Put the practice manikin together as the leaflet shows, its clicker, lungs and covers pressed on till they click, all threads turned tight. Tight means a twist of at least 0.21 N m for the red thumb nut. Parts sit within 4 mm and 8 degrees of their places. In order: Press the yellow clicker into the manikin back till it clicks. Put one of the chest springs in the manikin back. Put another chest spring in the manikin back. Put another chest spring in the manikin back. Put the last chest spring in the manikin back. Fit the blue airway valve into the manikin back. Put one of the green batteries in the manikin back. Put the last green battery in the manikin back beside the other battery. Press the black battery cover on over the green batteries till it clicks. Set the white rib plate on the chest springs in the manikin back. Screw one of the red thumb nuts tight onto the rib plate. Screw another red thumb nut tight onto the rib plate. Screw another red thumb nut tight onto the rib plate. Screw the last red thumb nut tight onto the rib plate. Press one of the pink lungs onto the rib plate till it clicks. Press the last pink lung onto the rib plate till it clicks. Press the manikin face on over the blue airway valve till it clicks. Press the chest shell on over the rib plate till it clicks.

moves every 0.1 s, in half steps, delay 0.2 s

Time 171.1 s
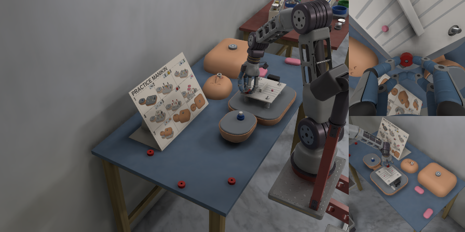C537 R570748632481598493537500407023t519480646i518519646m482505641r482494641e609631564

R500500498500486500500t500499500i500501500m500501500r500499500
R501500496500468500500
R503500495500432498500t500500499
R508500492500400498500t500500499i500500499m500501500r500499500
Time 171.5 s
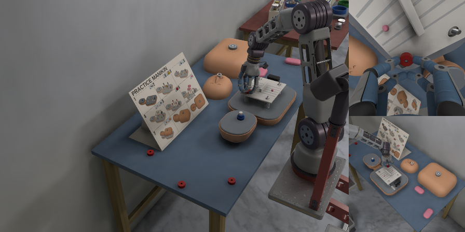C537 R570748631481598492541500409025t519479646i518520647m482506642r482493642e609631564

R510500492498382498500t500497500i500503500m500503500r500497500
R512500492498378500500t500494500i500506500m500511502r500489502
R513500497498376500500t500493500m500515503r500485503
R514500501500376500500t500496501m500515504r500486504
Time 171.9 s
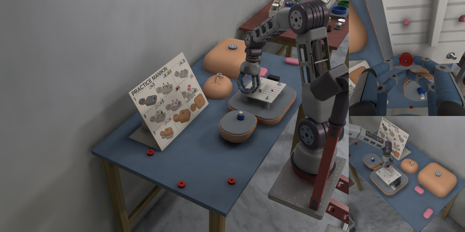C537 R572748630490598483586500449029t519477646i518521646m482508642r482492642e607632567

R514500503500376500500t500500501i500501500m500510503r500490503
R513500505500378500500t500503501m500506502
R510500508500378498500r500497501
R508500510500378498500
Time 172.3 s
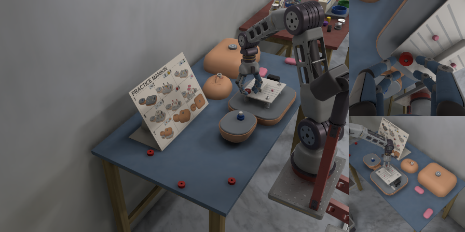C537 R575748629506598481594500533040t519471647i518527646m482523646r482477646e604634568

R506500511500378498500m500501500
R505500513500378500500
R501498513500378500500
R499500514498376498500
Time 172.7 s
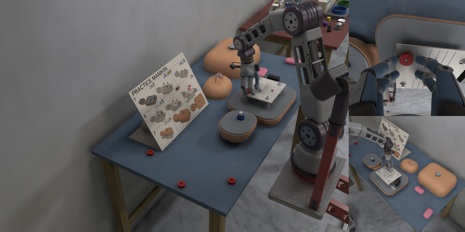C537 R577748632518598493537500593037t519474647i518527646m482526647r482474647e603633566

R493500513500376498500
R494500511500378500500
R492498508500382500500
R490500508500386498500
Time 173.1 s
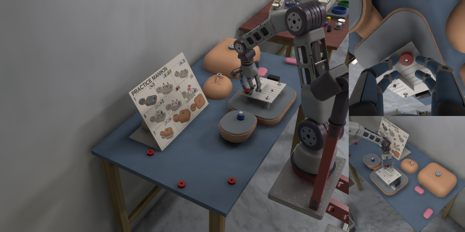C537 R577748635518598509453500588037t519474647i518527646m482526647r482474647e604631561

R489502504500392498500
R489500502500398500500
R490500500498402500500
R490500500500404498500
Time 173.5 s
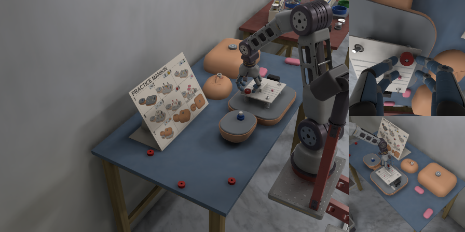C537 R575748637505598519404500528037t519474647i518527646m482526647r482474647e607629557

R488500497500404498500
R491500496500404500500
R491500494500406500500
R493500492500404500500
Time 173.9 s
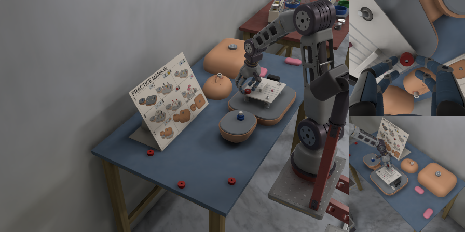C537 R572748636492598518408500461037t519474647i518527646m482526647r482474647e609628556

R494500490500400498500
R496500489500396498500
R496500491500412500500
R497500493498436500500
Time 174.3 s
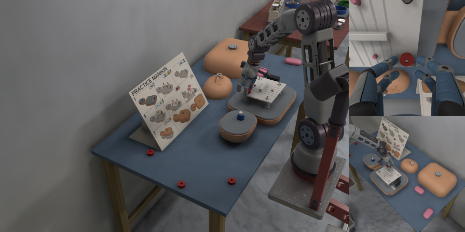C537 R570748635482598510452500412037t519474647i518527646m482526647r482474647e610629558

R499500496498464500500
hold
hold
hold
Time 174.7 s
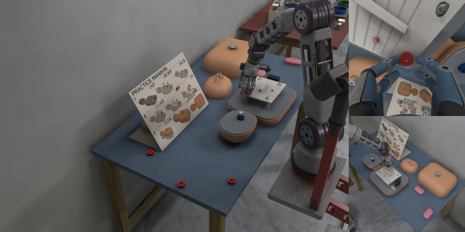C537 R570748633480598500498500400037t519474647i518527646m482526647r482474647e610630561

Rt500504499i500498500m500497500r500503500
R500500500500502500500t500506499i500494500m500494500r500506500
R500500500500506500500t500506500i500491500m500491500r500510500
R500500500502510500500t500505500i500490500m500495500r500505500
R500500502500526500500t500499500i500496500m500495500r500505500
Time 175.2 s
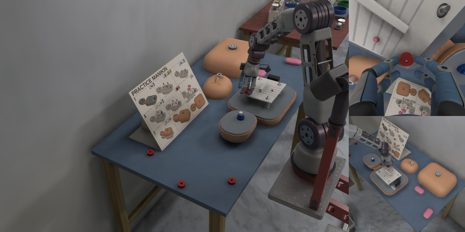C537 R570748633480598500498499400030t519478646i518524646m482523647r482477647e610630561

R501500506500548500500t500505498i500495498m500495498r500505498
R502502509500574500500t500514495i500483493m500483493r500517493
R504500511502592500500t500522491i500472487m500474487r500527487
R506500510500600500500t500524490i500468484m500474486r500526486
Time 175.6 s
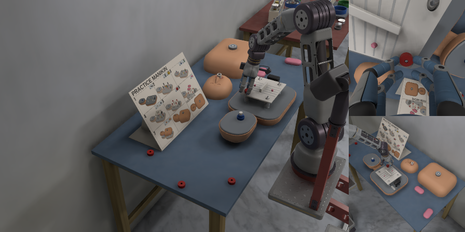C537 R570748634481598505474500403026t519479647i518520647m482516646r482485646e610629560

R508500508500600500500t500524490i500467484m500481491r500519490
R508498508500598500500m500482491
R509498506502598502500
R509498504502598502500
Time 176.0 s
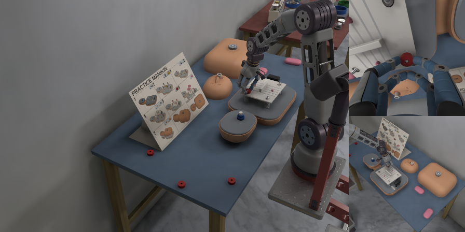C537 R571748636489598516419500441023t518481646i518520646m482505642r482495642e610629557

R510498502500598500500
R510500500500600500500
R511500498500602500500
R511498496500608502500
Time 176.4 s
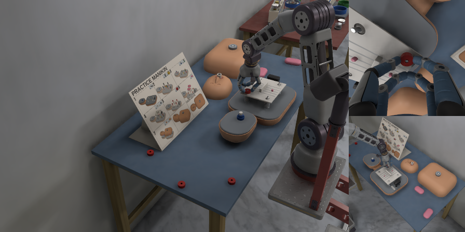C537 R574748637501598519400500505023t519481646i518520646m482505642r482495642e608629557

R511500494500614502500
R510500492502618500500
R508498492500620500500
R506498489500622502500
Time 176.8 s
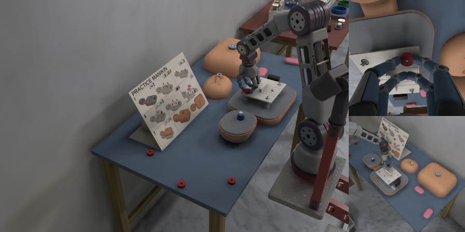C537 R576748635514598513432500573023t519481646i518520646m482505642r482495642e605630559

R505500489500622502500
R501500488500622500500
R499500487500622500500
R497500487502622502500
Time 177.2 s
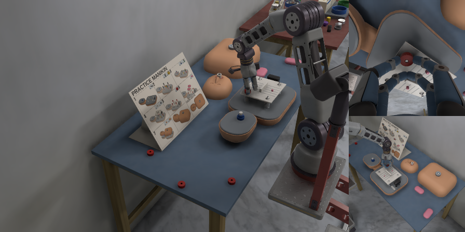C537 R577748633520598498509500600023t519481646i518519646m482505642r482495642e603632564

R494500489502622502500
R492500490500622502500
R491500494500622502500
R489500495500622500500
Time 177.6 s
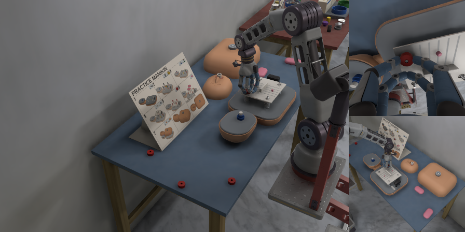C537 R576749630512598484580500560023t519481647i518519646m482505642r482495642e603634568

R488500497500622500500
R487500501500622502500
R489500504500622502500
R490500506500622502500
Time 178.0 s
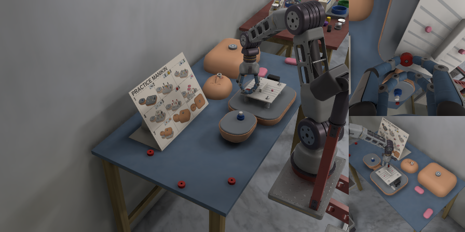C537 R573749629496598481598500479023t518480647i518519646m482505642r482495642e605633569

R492500507500614502500
R495500505500588500500
R497500503500556500500
R498500502500526500500
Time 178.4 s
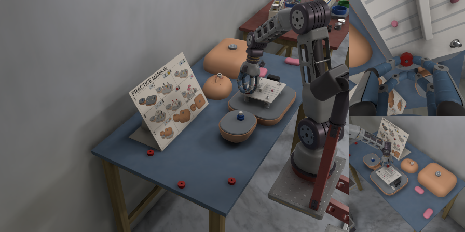C537 R570748631483598489553500415023t518480647i518519646m482505642r482495642e609632565

hold
R500500498500502500500
hold
hold
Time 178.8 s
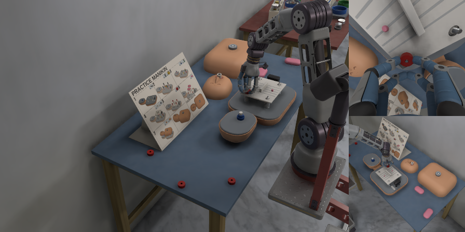C537 R570749632482598493537500407023t518481647i518519646m482505642r482495642e609631564

R500500498500498500500t500516494i500478491m500488494r500512494
R500500498500496500500t500504499i500494499m500497499r500503499
R500500498500484500500t500499500i500501500m500501500r500499500
R501500496498468500500
R504500493498434500500t500500499
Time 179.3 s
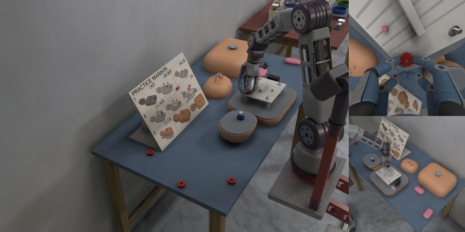C537 R570748632482598493538500408024t518480647i518519646m482506642r482495642e609631564

R508500492500402500500t500500499i500500499m500501500r500499500
R510500492500384498500t500497500i500503500m500503500r500497500
R511500494500380498500t500493500i500507500m500513502r500488502
R513500497498380500500t500493500m500515503r500485503
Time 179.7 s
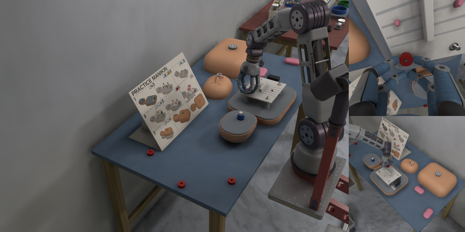C537 R571748630486598486573500431028t519477647i518521646m482508642r482493643e608632566

R515500499498380500500t500497500i500504500m500514503r500485503
R512500503500380498500t500501500i500501500m500509502r500490502
R511500505500380498500t500503500
R510500508500380500500m500503501r500497501
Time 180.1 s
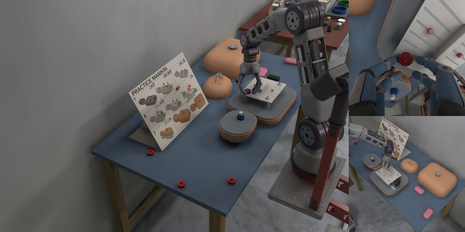C537 R574748629501598480600500509040t519471647i518527646m482521645r482480645e605634569

R510500510500380500500
R508500512500382500500
R504500511500382498500
R501498513500380498500
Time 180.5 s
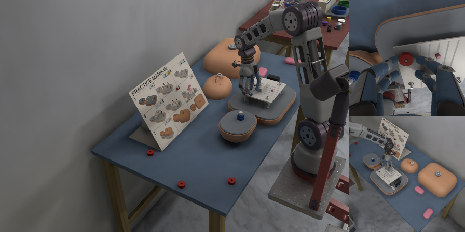C537 R577748631516598488560500580038t519473647i518527646m482526646r482474646e603633567

R499498512500380498500
R497500514498380498500
R495500511498380500500
R492500510500382500500
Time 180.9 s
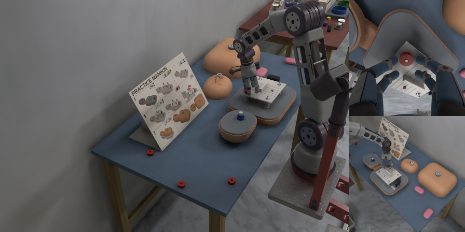C537 R577748634519598504480500598038t519474647i518527646m482526646r482474647e603632563

R490500506500388500500
R490502506500410498500
R495500505500438498500
R498498502500466500500
